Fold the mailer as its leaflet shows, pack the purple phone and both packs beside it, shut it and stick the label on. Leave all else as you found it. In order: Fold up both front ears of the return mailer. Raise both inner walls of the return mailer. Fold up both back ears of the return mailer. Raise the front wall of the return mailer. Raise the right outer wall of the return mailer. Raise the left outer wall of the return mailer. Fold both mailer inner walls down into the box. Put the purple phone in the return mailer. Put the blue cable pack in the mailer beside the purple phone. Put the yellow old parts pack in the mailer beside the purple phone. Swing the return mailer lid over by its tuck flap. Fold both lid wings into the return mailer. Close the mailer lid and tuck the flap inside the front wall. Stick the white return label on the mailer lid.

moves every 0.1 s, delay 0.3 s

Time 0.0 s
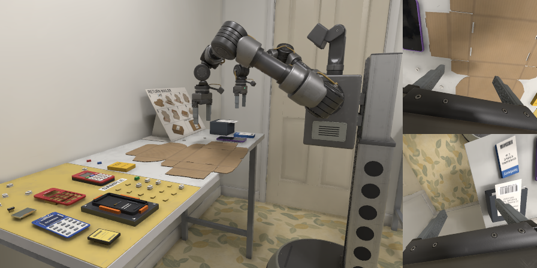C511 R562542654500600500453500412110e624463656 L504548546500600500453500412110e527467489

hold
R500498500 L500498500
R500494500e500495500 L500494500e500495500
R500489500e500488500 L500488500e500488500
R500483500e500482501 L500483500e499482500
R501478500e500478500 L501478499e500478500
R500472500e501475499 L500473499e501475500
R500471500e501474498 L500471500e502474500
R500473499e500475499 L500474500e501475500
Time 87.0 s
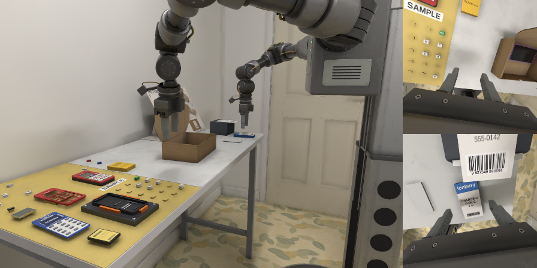C511 R562565611500600500534500594084e610465634 L478544459498597523536479591050e500449391

R500516499500500500497
R500509499
R500503500
hold
R500499500501500501497
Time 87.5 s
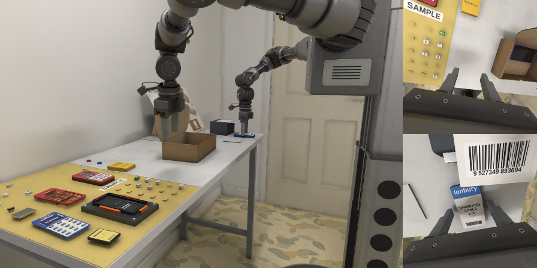C511 R562574611500600500533500594078e607470633 L478544459498597523536479591050e500449391

hold
R500500500500500500497
hold
R500500500500500500497
hold
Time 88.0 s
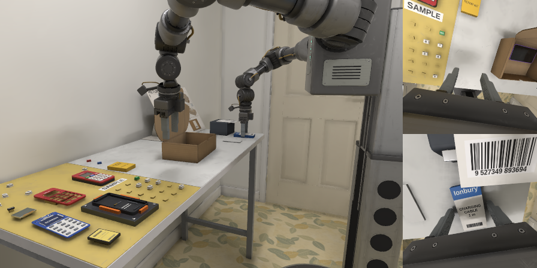C511 R562576611500600500533500594075e607471633 L478544459498597523536479591050e500449391

R501500500500500500497
hold
R500500500500500500497
hold
R500499500500500500497
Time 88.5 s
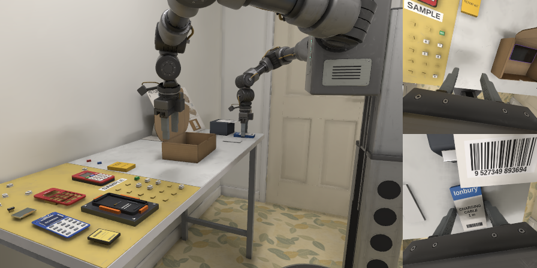C511 R562576611500600500533500594066e607471633 L478544459498597523536479591050e500449391

hold
R500500500500500500497
R500500500
R500500500500500500497
hold
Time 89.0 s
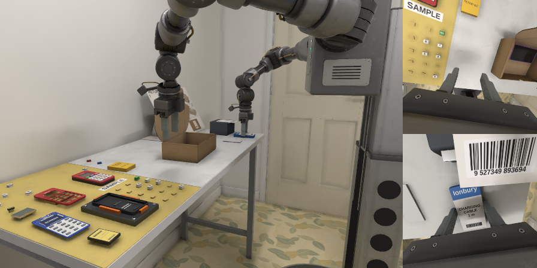C511 R562576611500600500533500594060e607471633 L478544459498597523536479591050e500449391

R500499500
R501491499
R503483498
R507477496
R510478495
R508485496
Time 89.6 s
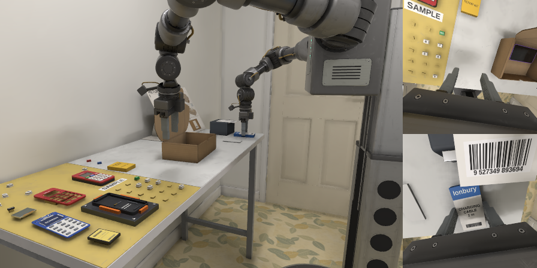C511 R563574611500600500533500594057e607470633 L478544459498597523536479591050e500449391

hold
hold
hold
hold
hold
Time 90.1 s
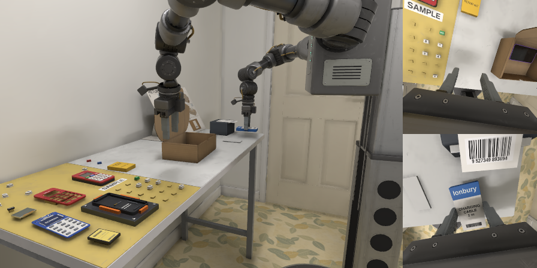C511 R566567609500600500533500594057e611466634 L478544459498597523536479591050e500449391

R501499499
hold
hold
R500500500
hold
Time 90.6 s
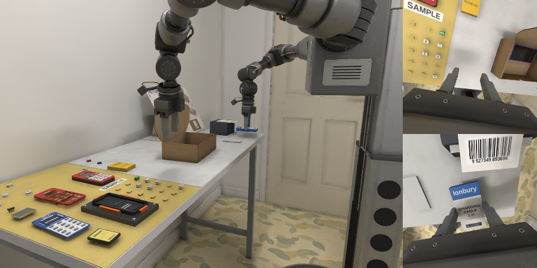C511 R566567609500600500533500594057e611467634 L478544459498597523536479591050e500449391

hold
R498489493500505500500
R495478486500511500500
R488466475500519500500e484481496
R482462467500524500500e473477492
R472471459500526500500
R464485455500527499500
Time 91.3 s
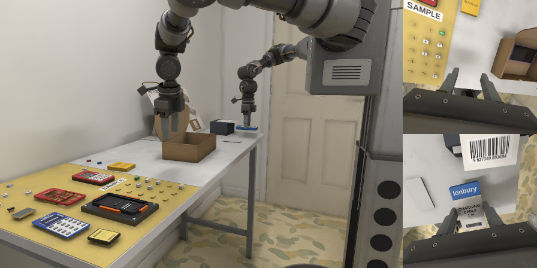C511 R565563607500600500539500592057e611465634 L478544459498597523536479591050e500449391

R458496453500527499500
R456499454500527500500
R456499453500527500500e444499467
R456499452499527500500e447499463
R456499452500527500500
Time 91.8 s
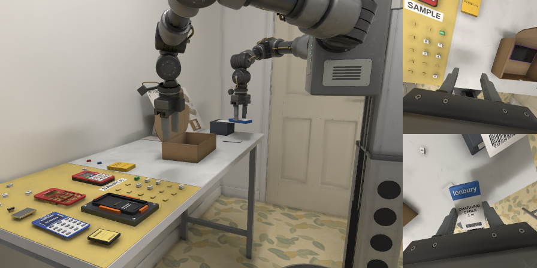C511 R551552588500600500574500567057e590458627 L478544459498597523536479591050e500449391

R456500452500526501500e453498456
R457500454500526501500e457494453
R457500454500526501500e461495452
R457500453500527500500
R459501453500526500500
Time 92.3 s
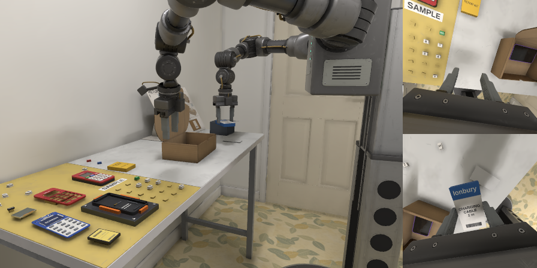C511 R529552564500600500596500528057e563458608 L478544459498597523536479591050e500449391

R462503452500526500500
R466508453500524501500e475506447
R475521463499519500500e481510456
R485532476499513499500
R496538488499506498500
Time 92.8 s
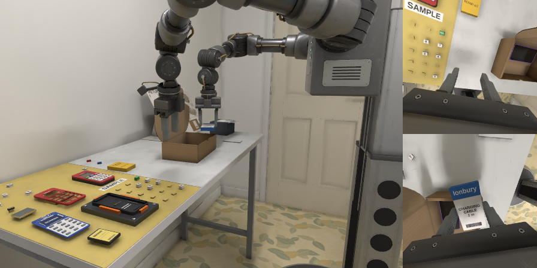C511 R511552544501600500599499489057e546460583 L478544459498597523536479591050e500449391

R502536496499502498500
R504529500
R504522500
R503516499
R502514499500500500505
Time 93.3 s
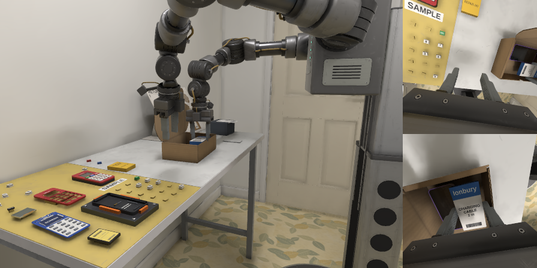C511 R502566530503600499594496465057e540469567 L478544459498597523536479591050e500449391

R501509500
hold
hold
hold
hold
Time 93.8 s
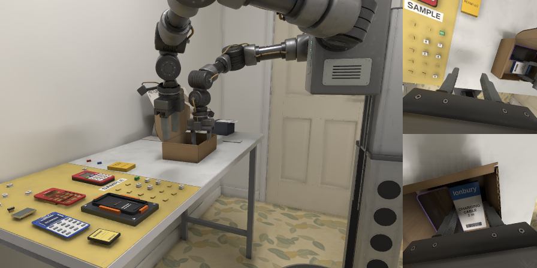C511 R503575530504600498593496465061e540475566 L478544459498597523536479591050e500449391

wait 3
R500488500501500501500 L489505504499500503504
R500474501 L475510509499500505512
R500456503500500502500 L459517515498499508500
R502449509500500503497 L448521518497499510520
R509454524498499505500 L442524520496498512500
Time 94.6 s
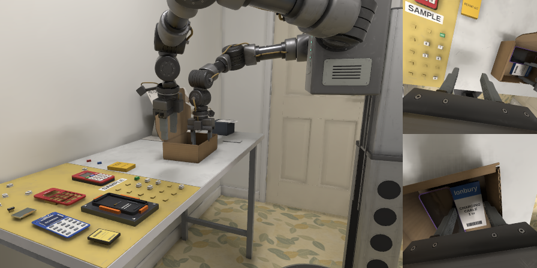C511 R503572530503600499593497465062e540475567 L475545460496597522537481591050e500449392

R517466540497499505500 L441524521496498512507
R523479552495500505500 L441524521496498513500
R524486556495500505497 L443522522496498513504
R524489558494500505500 L452519517497497511500
R524489557494500505497 L464514513498498508500
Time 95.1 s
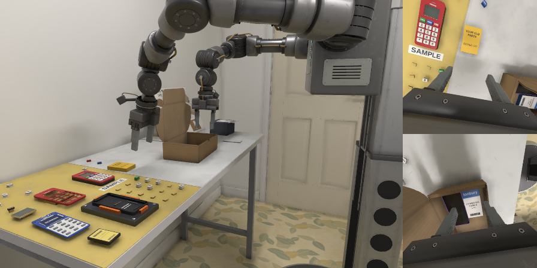C511 R507552540496600497594503465059e546461582 L450556468480597517537491592077e496458410

R524489557495500505500e555496555 L479508506499499505500
R524489554495499505497e554495545
R520491545496499504500
R515493534497500503500 L500500499
R508496519
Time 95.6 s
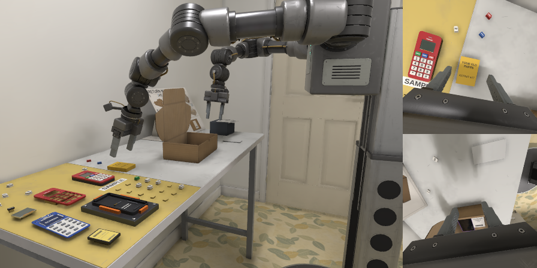C511 R519547568487598488593508465050e568458612 L432564475467594513535500594081e496469429

hold
hold
R500500499500500500500
R500500500
hold
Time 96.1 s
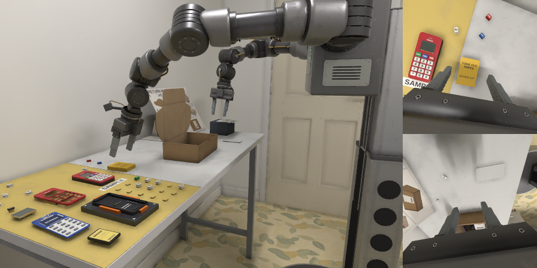C511 R524544580483597484593511465050e584458623 L432564475467593513535500594081e496470429

L500503500
L500511500
L500520499500500500497
L501525499
L500524500
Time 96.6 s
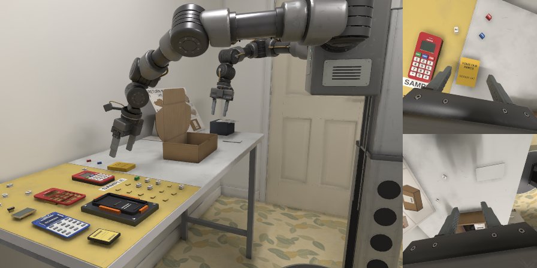C511 R524544580483597484593511465050e584458623 L431564475467593513535500594081e496470429

L500519501500500501497
L500513500
hold
hold
hold
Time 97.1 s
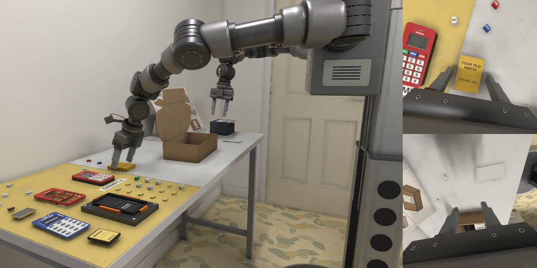C511 R524544580483597484593511465050e584458623 L431575475466593512535500594075e497478432

L500500500500500500497
L500500500500500500496
L501500500500500500497
hold
L500499500500500500497
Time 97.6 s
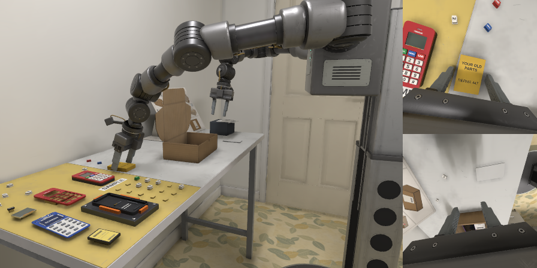C511 R524544580483597484593511465050e584458623 L431576475466593512535500594071e497479432

hold
L500500500500500500497
hold
L500500500500500500497
hold
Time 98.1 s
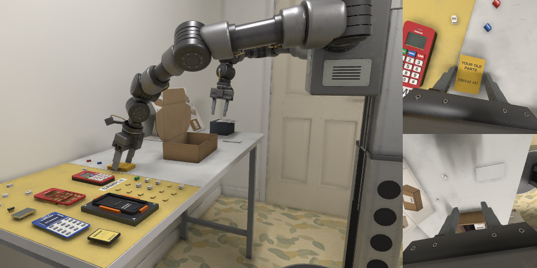C511 R524544580483597484593511465050e584458623 L432576475466593512535500594066e497479432

L500500500500500500497
hold
L501500500500500500497
hold
hold
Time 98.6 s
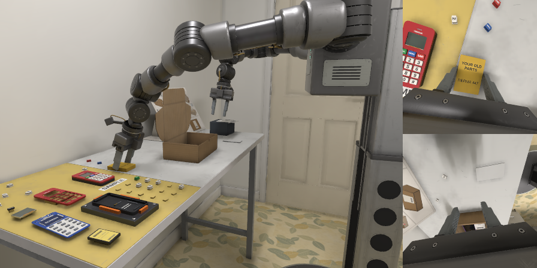C511 R524544580483597484593511465050e584458623 L431576475466593512535500594057e497479432

hold
L500495500
L500486500
L499477500
L499474499
L500479499
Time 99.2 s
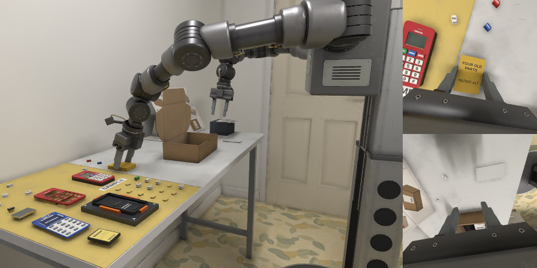C511 R524544580483597484593511465050e584458623 L432575475466593512535500594055e497479432

L501489500
hold
L500500500
hold
L500497500500501499500
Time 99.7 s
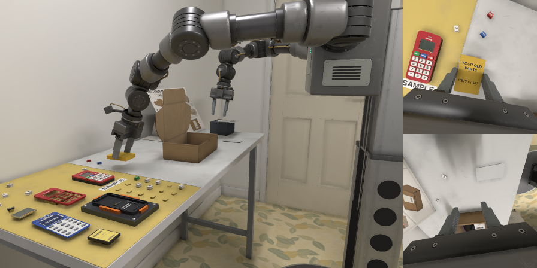C511 R524544580483597484593511465050e584458623 L432566475466593512535500594055e496472429

L500486500499505498500
L502474499498511498500
L510465496498518497500
L522466491498523495500e499468472
L537476484498526495500e500471460
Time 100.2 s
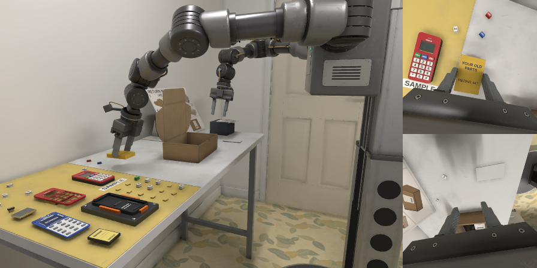C511 R524544580483597484593511465050e584458623 L431563475468594513539500592055e496470429

L551489479498527495500e502478452
L559497476499527495500
L561501476500526495500
L561501479501526496500
L560501485501527496500e508500459
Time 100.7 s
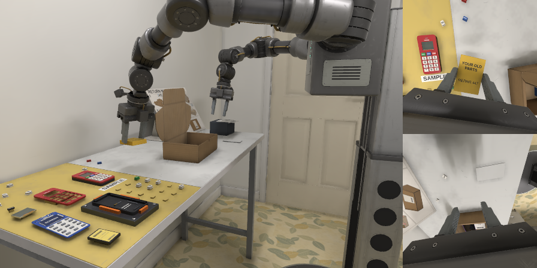C511 R524544580483597484593511465050e584458623 L447551469481596520572500570055e496456414

L551501506502527497500
L542501528503527497500
L536501548504526497500
L532500557504526497500
L530500560505526498500
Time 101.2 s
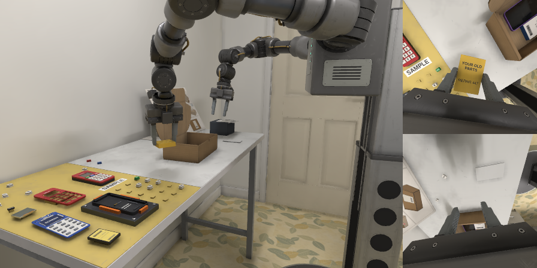C511 R524544580483597484593511465050e584458623 L474552464496596527595495532055e499454395

L527500559506525500500
L523502559506525503500e498502550
L517507556505524505500
L511519544503520505500
L508533530502514504500
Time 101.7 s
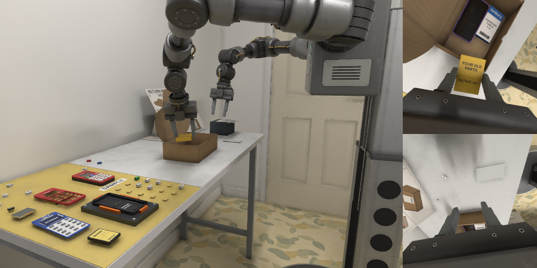C511 R524544580483597484593511465050e584458623 L489552491512594533599492488055e496456413

L505539513
L504537502501502500500
L504529497
L504523497
L503517499
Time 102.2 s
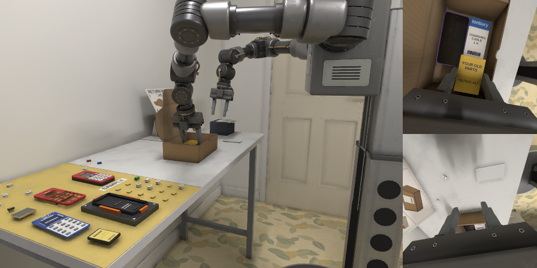C511 R524544580483597484593511465050e584458623 L494565507514593533593499464055e496463433

L501514500500500500505
L500508500
hold
hold
hold
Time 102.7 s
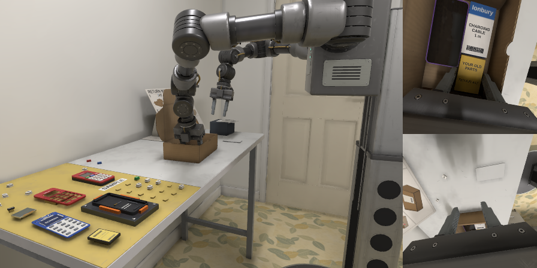C511 R524544580483597484593511465050e584458623 L495574507515593533593498463059e496472434

L501500500
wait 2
R496496497497499500500 L500488500
R491491495495499501497 L499473500500500501500
R484485492491499502500 L498455499500500502500
R480481489489499503500 L497445495499500502497
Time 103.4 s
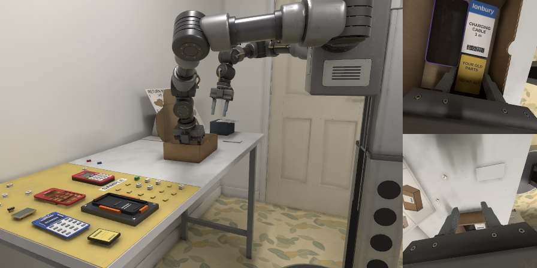C511 R524544580483597484593511465050e584458623 L495575507515593533593498463060e497472434

R476478487486499503500 L493441487498499502496
R473475486485499503497 L489443478497499502500
R471475485484499503500 L485448469496498501500e505455476
R471474484484499503497 L482452464495497501497
R471475485484500503500 L479456461494492500500
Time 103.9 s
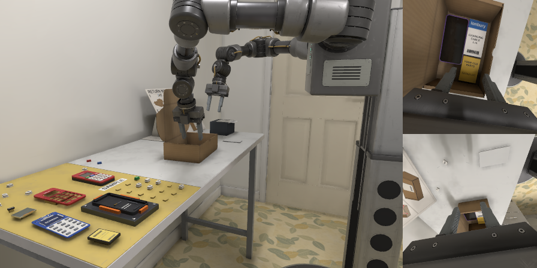C511 R516537576481593469593508465047e584457623 L494554505512594532593500464059e496457429

R472475485483500503500 L476458460493488499497
R472476485484500503500 L468462468492488499500
R471477483485500504497 L459467479492491500497
R472482483487500504496 L454480503493501503500
R475487483489500504500 L452491522495510505497
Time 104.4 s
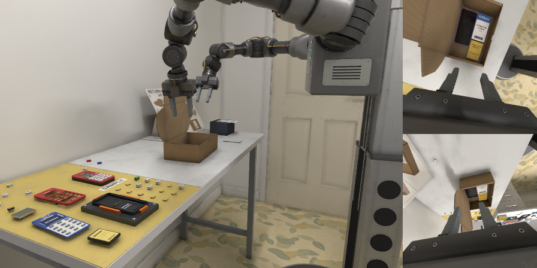C511 R502525569477581445593503465041e580459621 L485531488508596525596499473050e499438416

R480492486492500504500 L459498530496514505500
R486496488495500503500 L469500526497512504497e503513551
R492497493 L483500515498507503500
R497498495
hold
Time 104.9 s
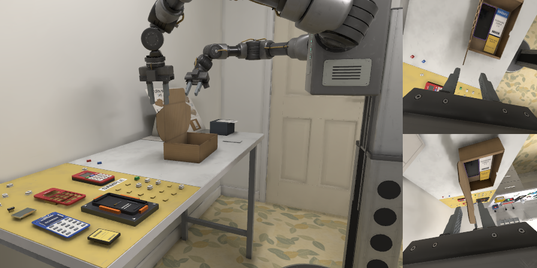C511 R490517561473566430594501465037e573463617 L464522489505599516596500470044e502433431

L500501499500500500500
hold
hold
hold
hold
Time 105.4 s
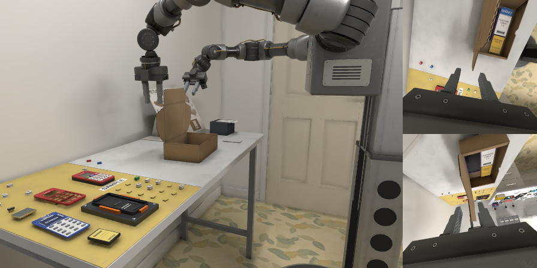C511 R487516559472565429594502465037e572463615 L460522492503599514594502465041e502436439

R501499499
L501500498
hold
hold
hold
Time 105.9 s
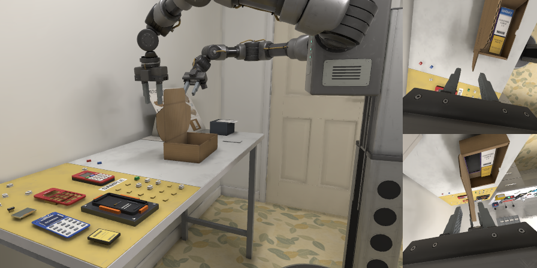C511 R488516559472565429594502465037e572463616 L459522493503599514593502465041e502436439

R498501493e497499498
R495503486499500500496e494500495
R491505477
R489506473500500499494
R488506470
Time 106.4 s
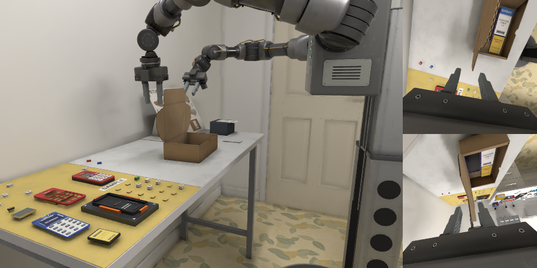C511 R487517558472564429594502465037e572463615 L460522492503599514593502465041e502436439

R488506470
R490505474500499500500
R493503481 L500499500
R496502489
hold
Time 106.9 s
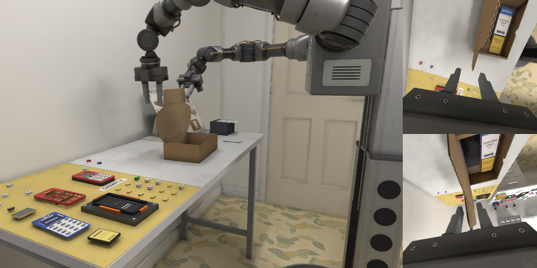C511 R482520544473565429594501465031e564465609 L460522492503599514593502465041e502436439

hold
R501500501500500500469
hold
R500500500
hold
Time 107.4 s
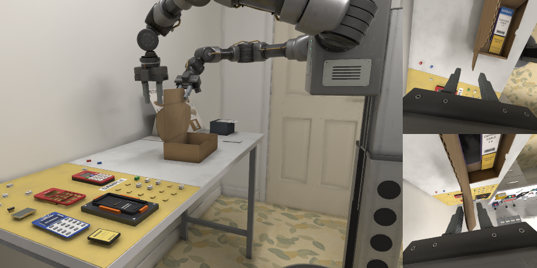C511 R480520540473564428594501466031e561466606 L460522492503599514593502465041e502436439

hold
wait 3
R501500499502500505500
R502501499504500512500
R503502499506500518500
R504502499508500522500
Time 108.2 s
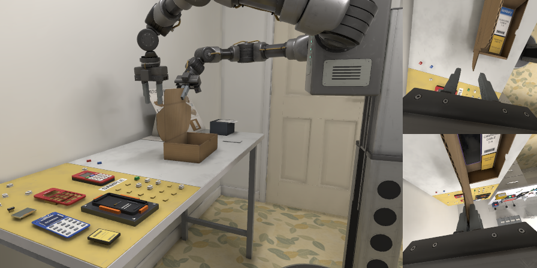C511 R480520541473564428594501466002e561466606 L460522492503599514593502465041e502436439

R504503499509500526500
R503504499510500528500e522513518
R503504499511501530500e521515516
R503504499511501530500
R503505499511500530500
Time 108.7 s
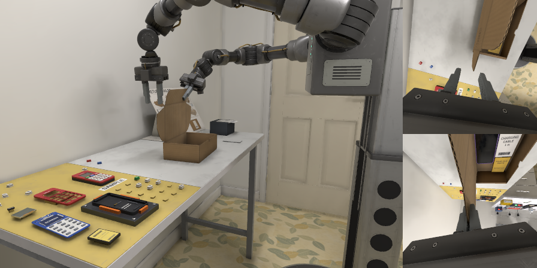C511 R482520540458562434591527467002e569470613 L460522492503599514593502465041e502436439

R502505499510500530500
R501505499510500530500
R501505499510500530500
R500505499510500529500e512535498
R501505499510500529500e511536495
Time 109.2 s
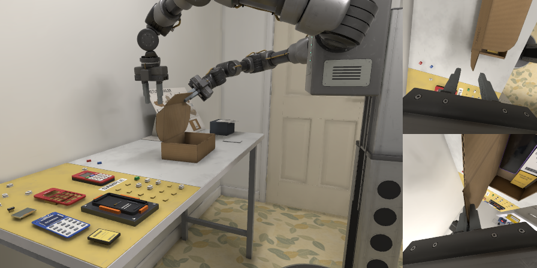C511 R483522539431545444566571476002e579480620 L460522492503599514593502465041e502436439

R500505499511500530500e508538491
R500505499511500530500e507539488
R500505500510501529500e504535486
R500505500509501527500
R499504500508501524500
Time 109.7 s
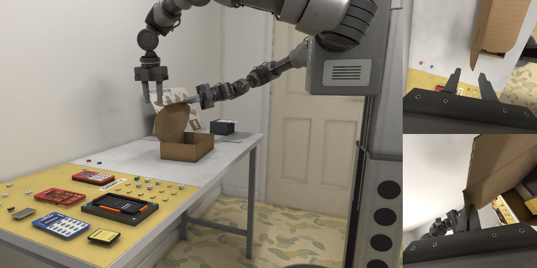C511 R484524539415514449520598493002e585497619 L460522492503599514593502465041e502436439

R499503500507500520500
R499502500504500512500
R499501500501500504518
R500498499497500493500
R502496500495500485522
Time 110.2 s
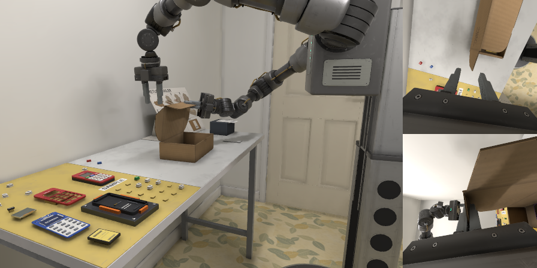C511 R484526539415485449478597508002e586510612 L460522492503599514593502465041e502436439

R511494505494500482500
R521493513495500483512
R533492522497501482500
R538490528502501482503e534457534
R533490530514499485500e531447532
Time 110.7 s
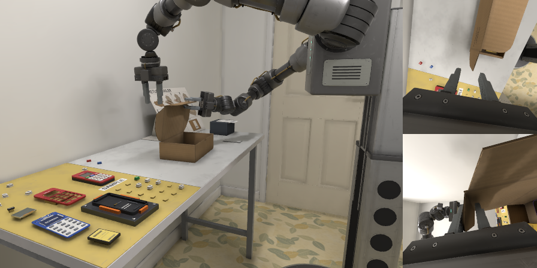C511 R485525540414493450489599504025e587507615 L459522492503599514593502465041e502436439

R524490529527496490500e523443525
R513491528538491494500e513443517
R506493527544486497500e504446510
R501495525547480498500e492449502
R497496522548475498503e481449496 Le500499500
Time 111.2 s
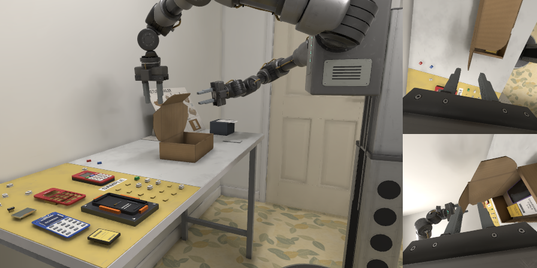C511 R499521551414518451514598512035e601487629 L460522492503599514593502465041e502436439

R493498518547471497500e469451488
R490500514545468496504e460452480
R487502510543464495500e453452472
R485503507541461493500
R483504504537458491500
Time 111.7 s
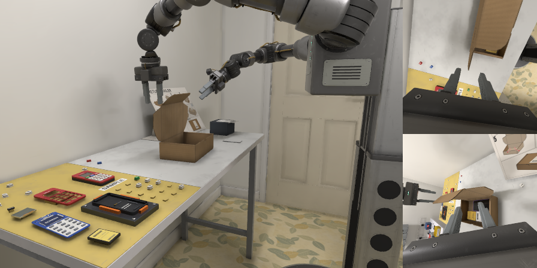C511 R501518564432560458498557582038e597462630 L460522492503599514593502465041e502436439

R483505502533457489500
R482506501528455488500
R482505500524454487500
R485504500517461488500
R489503499511470490500
